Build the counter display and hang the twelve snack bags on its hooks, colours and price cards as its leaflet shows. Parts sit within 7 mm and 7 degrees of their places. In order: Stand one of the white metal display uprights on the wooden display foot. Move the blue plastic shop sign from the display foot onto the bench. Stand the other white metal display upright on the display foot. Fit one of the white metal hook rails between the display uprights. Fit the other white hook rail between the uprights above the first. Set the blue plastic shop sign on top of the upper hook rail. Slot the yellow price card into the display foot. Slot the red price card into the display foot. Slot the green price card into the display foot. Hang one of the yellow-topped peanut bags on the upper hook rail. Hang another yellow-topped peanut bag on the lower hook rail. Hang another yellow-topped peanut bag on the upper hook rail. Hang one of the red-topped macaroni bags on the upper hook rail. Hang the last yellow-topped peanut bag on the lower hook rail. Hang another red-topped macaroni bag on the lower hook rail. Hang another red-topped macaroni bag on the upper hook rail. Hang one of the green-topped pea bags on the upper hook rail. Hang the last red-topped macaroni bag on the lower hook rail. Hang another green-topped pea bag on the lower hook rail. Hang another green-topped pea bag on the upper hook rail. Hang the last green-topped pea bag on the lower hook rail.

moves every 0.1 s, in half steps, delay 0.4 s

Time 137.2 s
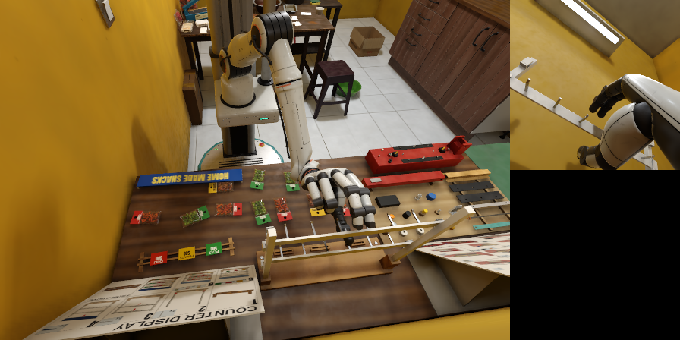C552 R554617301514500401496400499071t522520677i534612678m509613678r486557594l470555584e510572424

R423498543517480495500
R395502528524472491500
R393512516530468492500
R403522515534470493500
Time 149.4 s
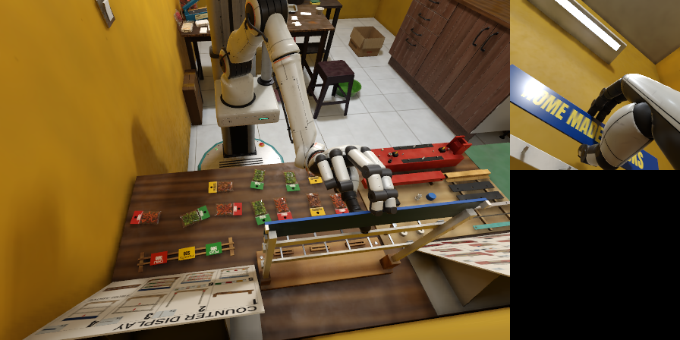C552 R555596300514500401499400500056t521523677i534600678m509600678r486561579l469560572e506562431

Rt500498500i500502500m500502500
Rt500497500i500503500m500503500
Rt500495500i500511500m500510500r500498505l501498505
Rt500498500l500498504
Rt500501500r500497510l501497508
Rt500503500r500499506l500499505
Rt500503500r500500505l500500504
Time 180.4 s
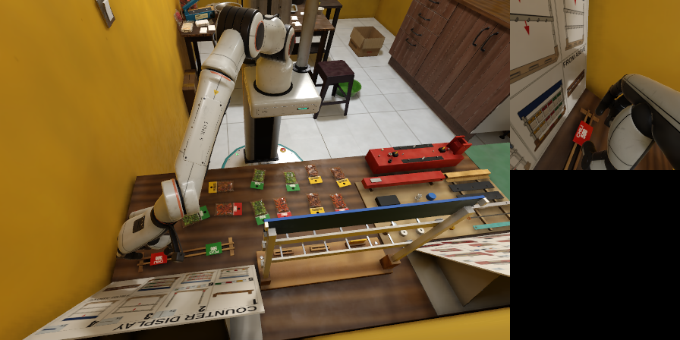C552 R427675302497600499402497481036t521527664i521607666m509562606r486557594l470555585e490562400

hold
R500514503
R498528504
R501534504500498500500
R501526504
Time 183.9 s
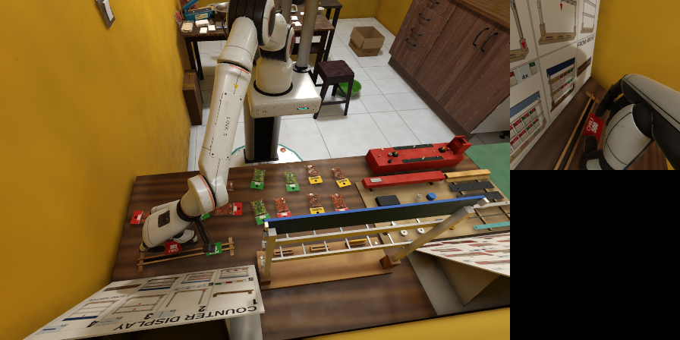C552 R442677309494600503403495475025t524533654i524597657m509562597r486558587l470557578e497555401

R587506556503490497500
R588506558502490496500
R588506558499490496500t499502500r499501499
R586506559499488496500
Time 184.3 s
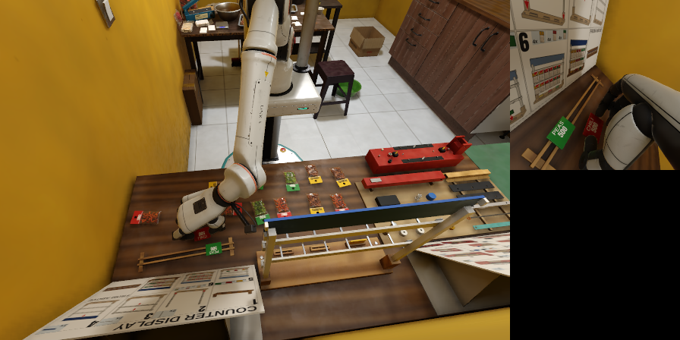C552 R461678321490599505406492467025t524533654i524597657m509562597r486558587l470557578e507545406

R586506559499488493500
R585506558499488493500
R582506552496488493500
R576512545496490493500
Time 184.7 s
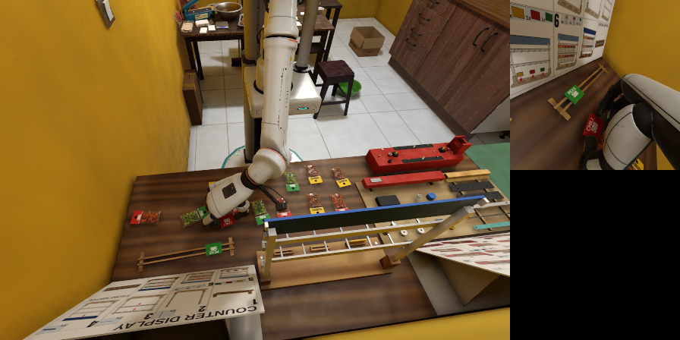C552 R480680333491600503409493460025t524533655i524597657m509562597r486558586l470557578e515537412

R564518534498492491500
R536520519
R511518506
R500512503
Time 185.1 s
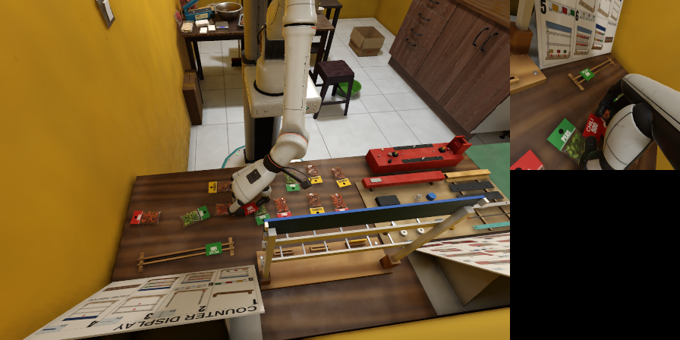C552 R499681345495600499413495452026t523533655i524596657m509562597r486558586l470557578e522531419

hold
hold
hold
hold
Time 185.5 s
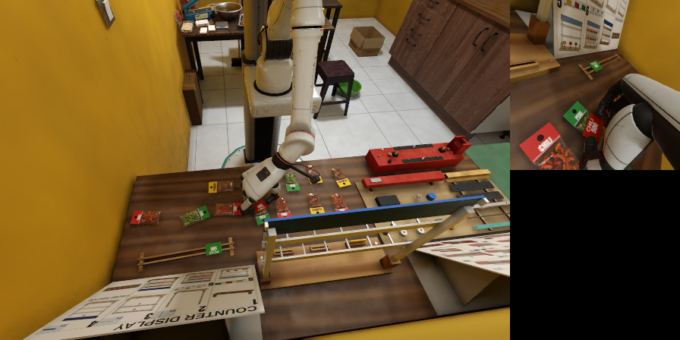C552 R505685348497600499414497449026t523533655i524596657m509562597r486558586l470557578e526531419

hold
R497498503
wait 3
R499500501t500502500i500498500
Rt500500499i500499500
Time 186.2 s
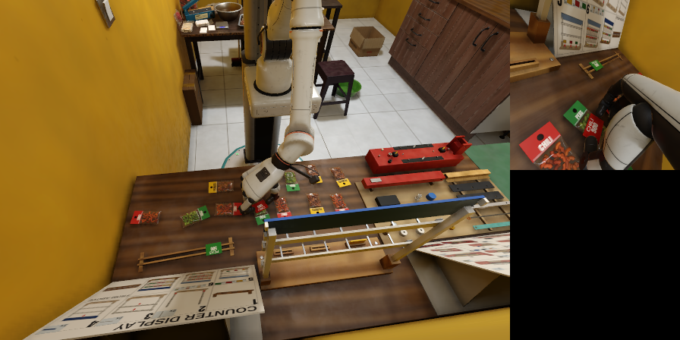C552 R505685348498600499414497449026t523533655i524596657m509562597r486558586l470557578e526531419

Rt500499500i500501500
R499498501t500498500i500502500
R500496500507500505500t500497500i500503500
R501496499517500509500t499496503i499505501m500500501r500500501l500500501
R503498494526500514500t497496508i498507507m500500505r500500503l500500502
R505500493533500516500m500500506
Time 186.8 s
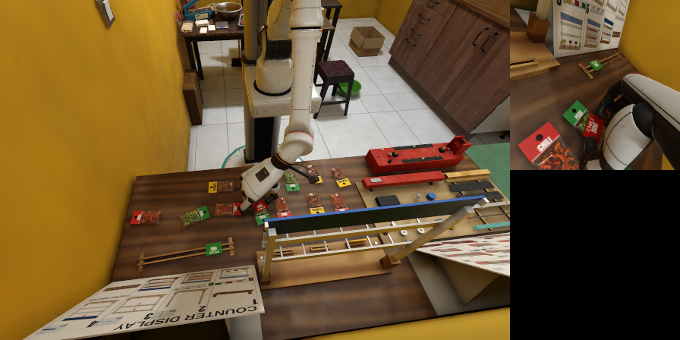C552 R505685348498600499414498449026t523532655i524597657m509562597r486558586l470557578e526531418

R506502495537500517500t498501503i499503505m500500505r500500503l500500502
R506502495537500520500t499501501m500500503r500500503l500500502
R506502495537500520500r500500503l500500502
R504502496536500519500t501499501m500500501r500500503l501500502
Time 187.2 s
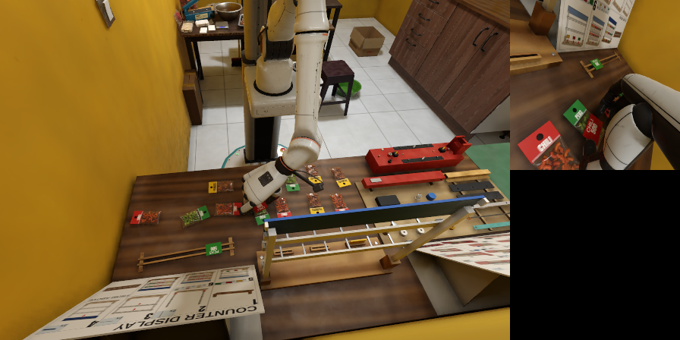C552 R505685348490599513414498449035t521527661i522604662m509562600r486558588l469557580e527533416

R504502496532500514500r500499502l501499501
R503502497524500511500m500500501r500499502l501499501
R500500500514498506500t501500500l501499501
hold
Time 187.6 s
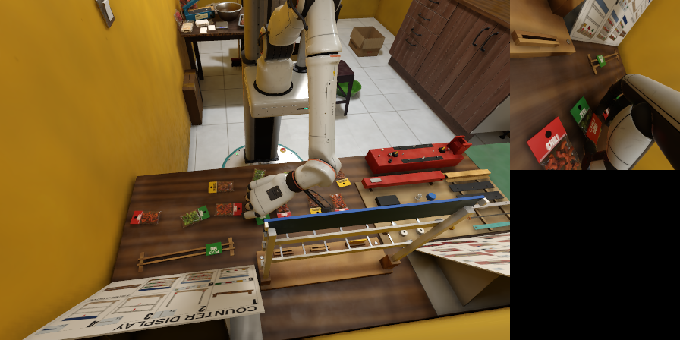C552 R505685348477591536414498449035t520528663i522606664m509562604r486558591l469557582e532543408

R499498501500500500500l500499501
hold
R499500501t501502495i501497495
R497504503t501505492i501495492
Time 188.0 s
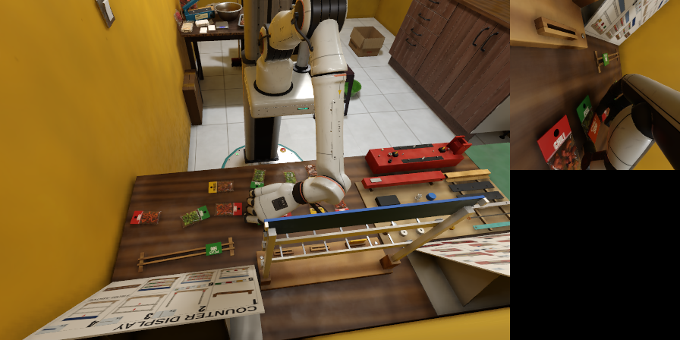C552 R506685348469580552414500449035t521527663i522606664m509562605r486557594l470556584e535552402

R497508506i501496493
R497508506t501504496i501496497
Rt500499503i500500501
Rt500500504i500499501m500500497r500500497l501501498
Ri500499500m500499495r500500496l501501496
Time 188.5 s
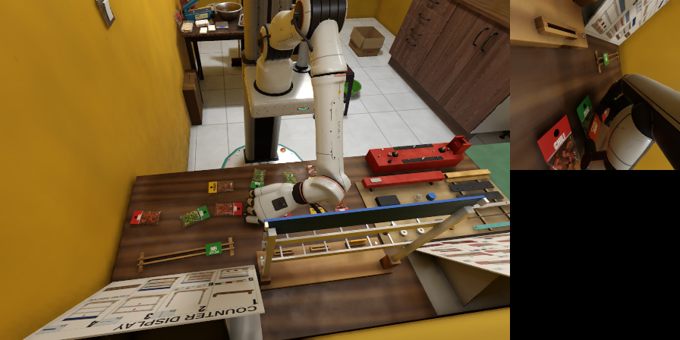C552 R505685348469580551414500449031t522530658i523602659m509562605r486557594l469555585e535553401

R497494503t500502499i500498498r500500496
R497486503m500500496r500500496l500501497
R499476501t500502497i500498499m500501497r500501497l500501497
R501468501m500501497r500501497
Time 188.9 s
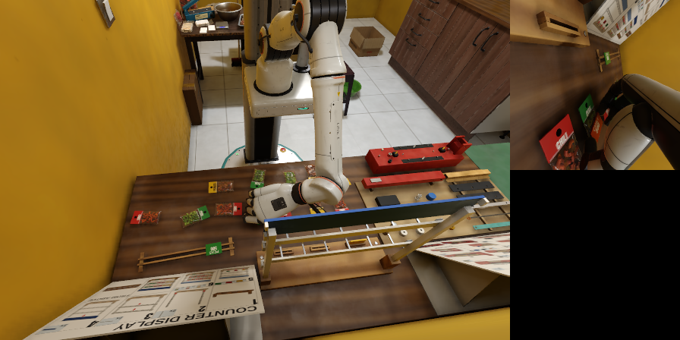C552 R505687349469580551414500449030t522531658i523601658m509562605r486557593l470555584e535553401

R504460496493502501500t501502498r500501498
R508452490484506501500
R515464484475508499500
R519482480467508500500
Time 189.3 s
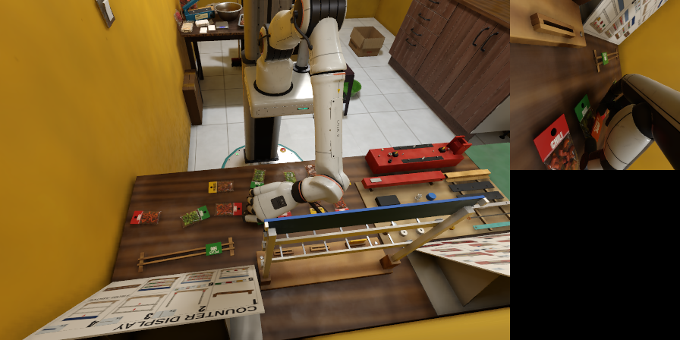C552 R505684349469580551414500449028t522532657i523600656m509562599r486557588l469557579e535551402

R522492474465508500500
R525494474465508497500
R528496474465508494500
R531496475464508493500
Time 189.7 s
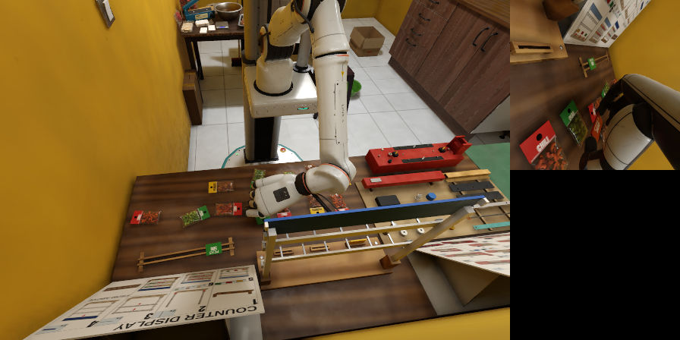C552 R507676346472586542412494453028t523532656i523600656m509562597r486558586l469557578e535544407

R532494473464506493500
R534492475465506491500
R537492475465506488500
R538492476464506487500
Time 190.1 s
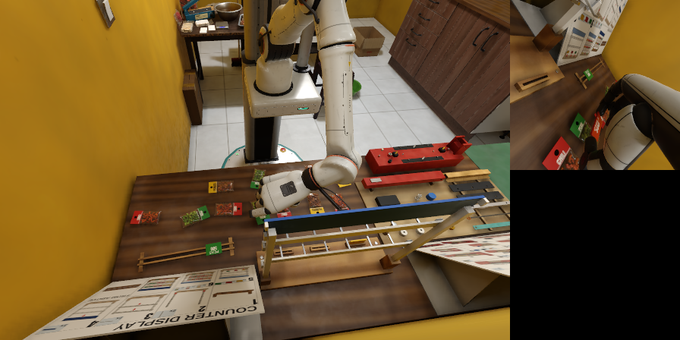C552 R513675339476595519409485461028t523532656i523600656m509562597r486558586l469557578e537541411

R541492476465506486500
R542490478467506484500
R544488477467504481500
R545488478467504481500
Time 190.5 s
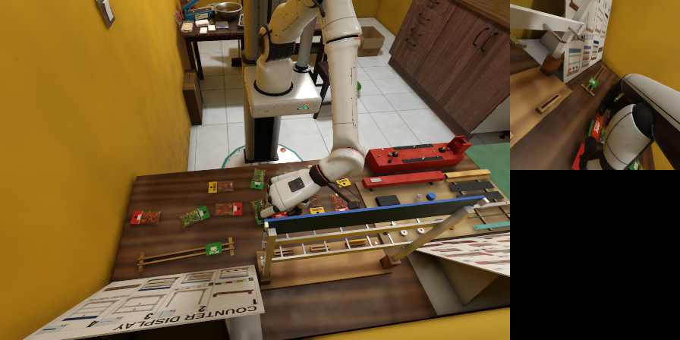C552 R522674332483598494406482470028t523532656i523600656m509562597r486558586l469557578e539538414

R543490479468506480500
R545492481470506479500
R543492479471506477500
R544494477473506476500
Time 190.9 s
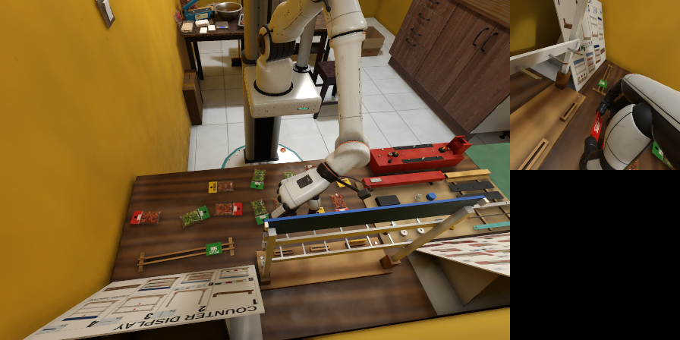C552 R532672325495595470403488478028t523532656i523600656m509562597r486558586l469557578e542536417

R544500471471504475500
R540510466474506475500
R529524466480504481500
R514532468488502490500
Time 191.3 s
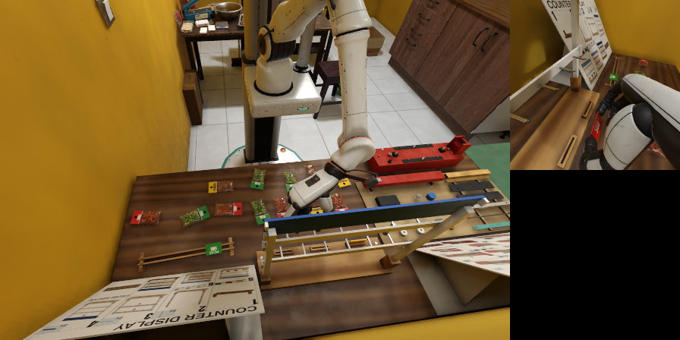C552 R543670319507586449401499485028t523532656i523600656m509562597r486558586l469557578e544536418

R505522482
R500504494499500499500
hold
R496498501
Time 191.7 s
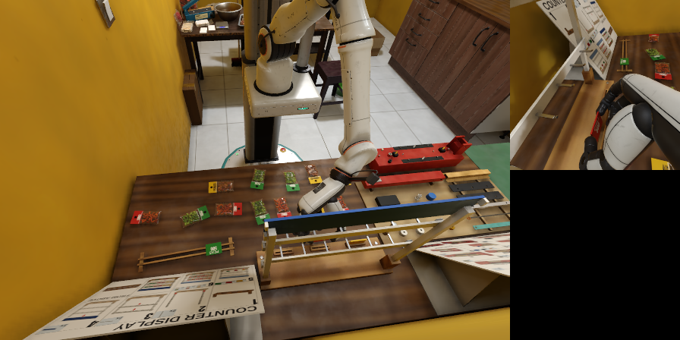C552 R553672311518573434402514488028t523532656i523600656m509562597r486558586l469557578e547540415

hold
R496504501503500500500
R497508503504502502500
R503506503503502503500
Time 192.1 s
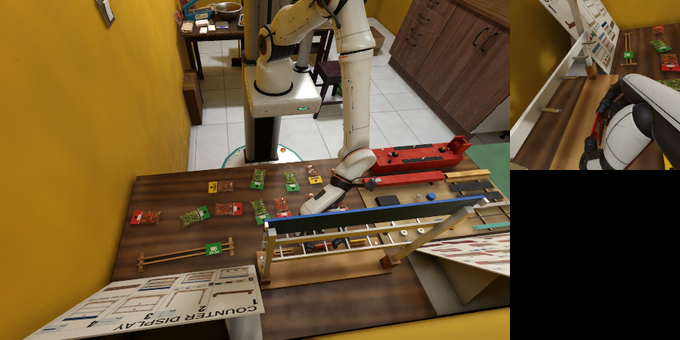C552 R554675308519571432402516488028t523532656i523600656m509562597r486558586l469557578e548543413

R510502505
R513500505
R514500506
R515500505
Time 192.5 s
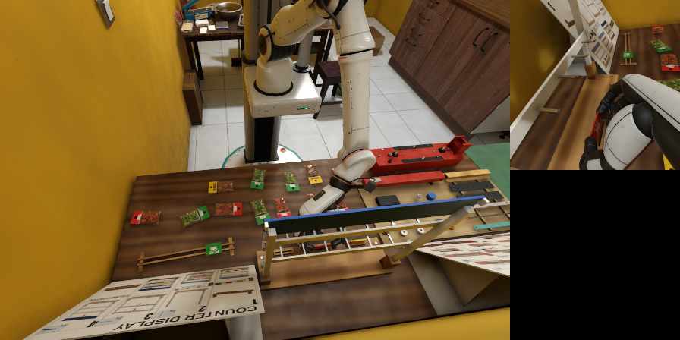C552 R553676308519572433402515489028t523532656i523600656m509562597r486558586l469557578e548544412

R513500505
R500498503
R487498501
R482498501
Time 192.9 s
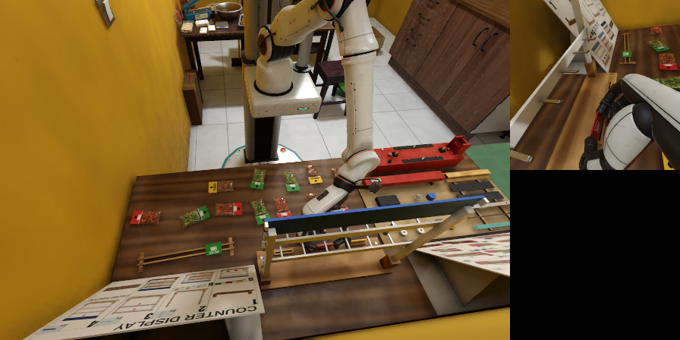C552 R556676309518573434402514489028t523532656i523600656m509562597r486558586l469557578e550545412

R482500501
R483498502
R484500504
R489500502
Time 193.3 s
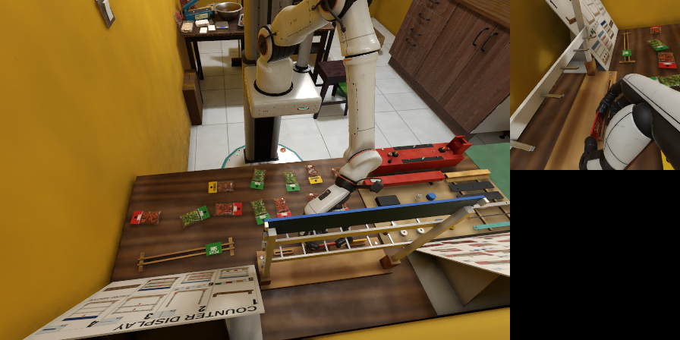C552 R557677309518573434402514489028t523532656i523600656m509562597r486558586l469557578e550545412

R494502503
hold
R499500501
hold
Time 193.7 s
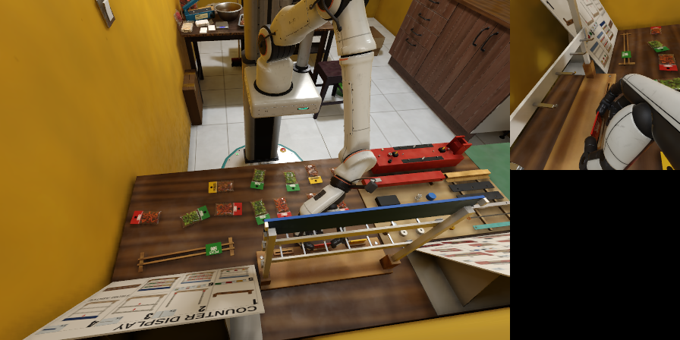C552 R554677309518573434402514489028t523532656i523600656m509562597r486558586l469557578e549544412

hold
R497498503494500503500
R497500503488502505500
R498504504487502512500
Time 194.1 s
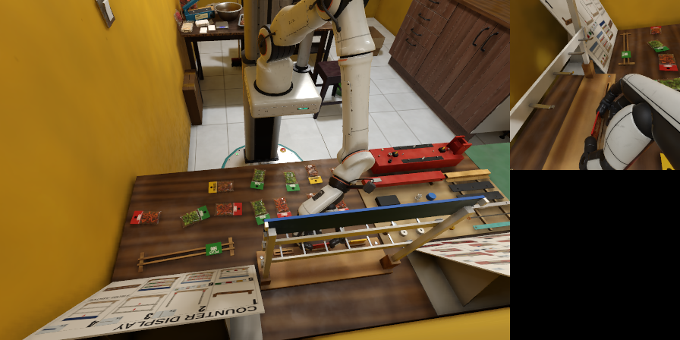C552 R553678309518573434402514489028t523532656i523600656m509562597r486558586l469557578e548545412

R503504503486500518500t499502499i501498499
R506506503491500519500
R504506502494500517500
R503506503497500511500
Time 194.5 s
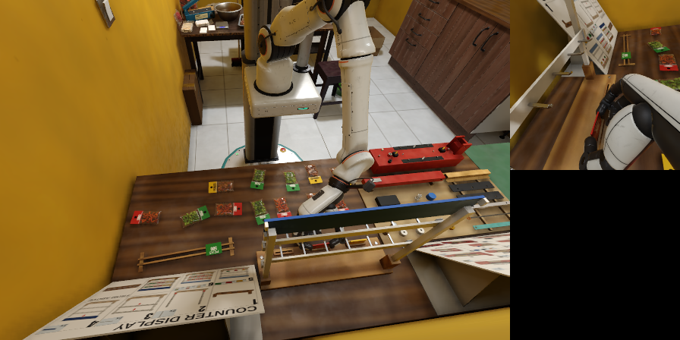C552 R552678309516570431401512489029t523531656i523600656m509562597r486558586l469557578e550546411

R500504503t500502500
R499502501
R499500501
hold
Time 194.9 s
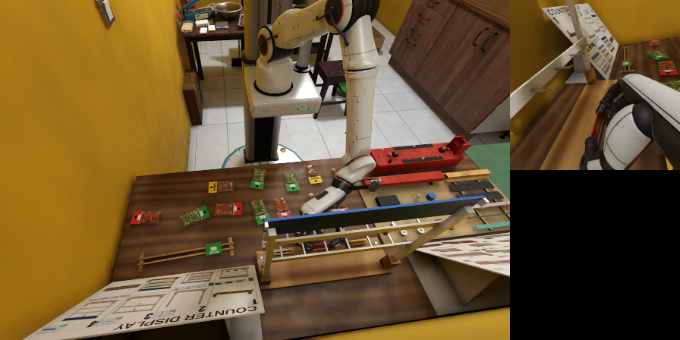C552 R553679309507567426401498489028t523531655i524599656m509562597r486558586l469557578e555552409

hold
Rt500501500i500499500
R498496504t500499500i500499500
R498494507t499499502i500501500
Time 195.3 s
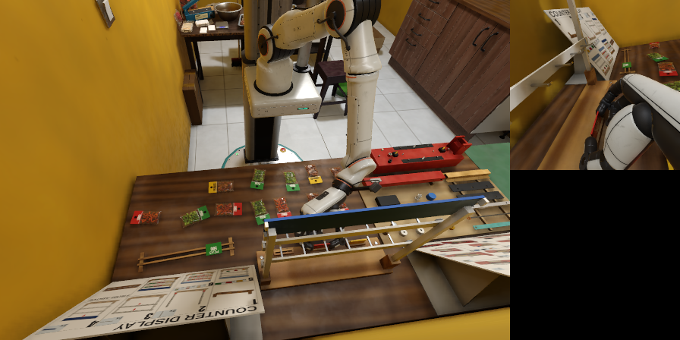C552 R553680309506566425401496489028t523531656i524599656m509562597r486558586l469557578e556553409

R498494507t499499503i500502501
R498492507t499498505i499503503
R497490508t496498506i499503505
R496484517t498498505i498502507m500500503r500500503l500500502
R494474527t498500502i498503507m500499506l501498504
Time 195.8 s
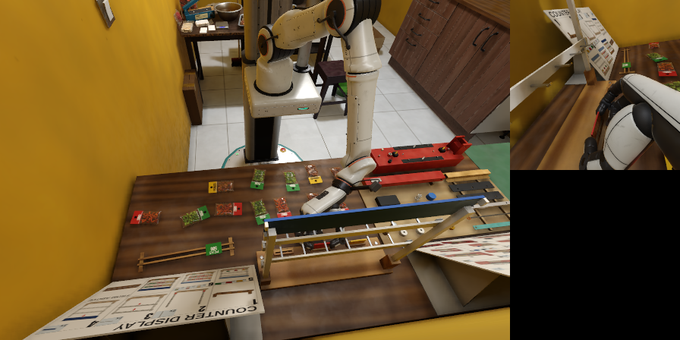C552 R553679310506567426401496489030t523530656i524600656m509562597r486558586l469557578e556552409

R483454532500504500500m500499506r500500503l501498504
R463440531503508503500m500500504r500500503l501499503
R431440517508514503500t502499501m500500502r500500503l500500502
R401446507513522505500t502498502m500500502r500500503l500500502
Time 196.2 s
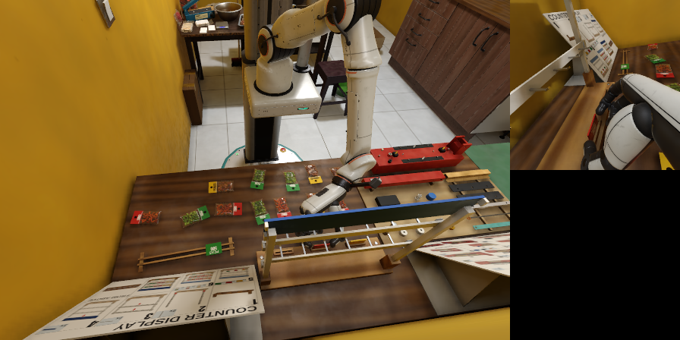C552 R553678312506567426401496489034t519528663i523604662m509562598r486558587l469557578e555550411

R384460506518524505500t502498501r500499502
R379474510522524504500
R376484515525524504500
R376494521528524501500
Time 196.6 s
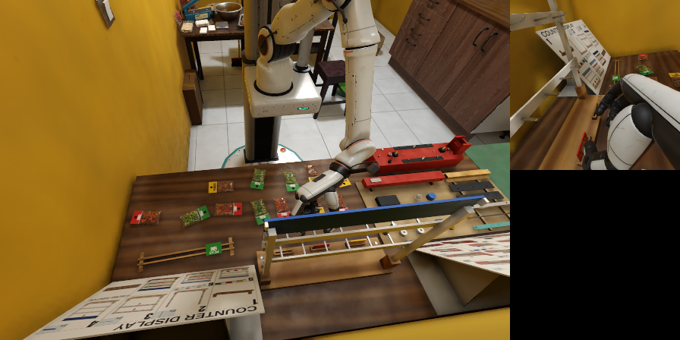C552 R545666318501568427400495494035t520528664i521606667m509562604r486558592l470555583e550540417

R377504525533520497500
R378510527536516495500
R380518525539512492500
R380526520540506488500
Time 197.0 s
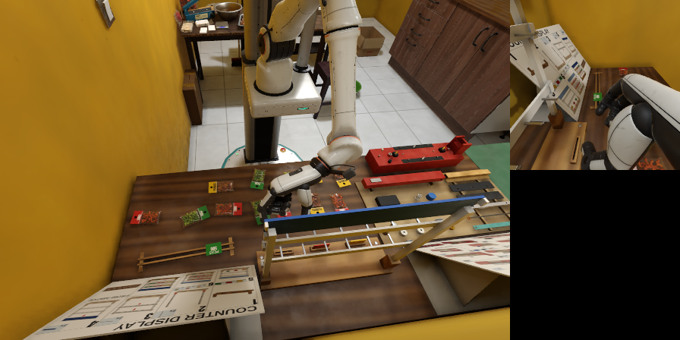C552 R522661319489577438401492508036t522526665i521606667m509561606r486557594l470555584e538534418

R386530506540494485500
R402532487538482485500
R424528458530468489500
R449524432524458494500
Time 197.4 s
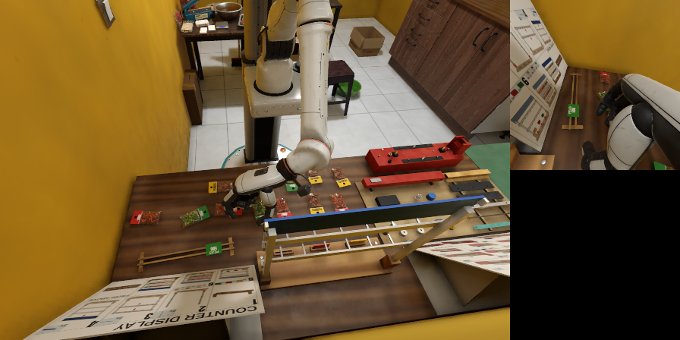C552 R492664326485592465402492519037t522526665i521606667m509561606r486557594l470555584e525533416

R479516427514460501500
R500512435504466504500
R508506461500480506500
hold
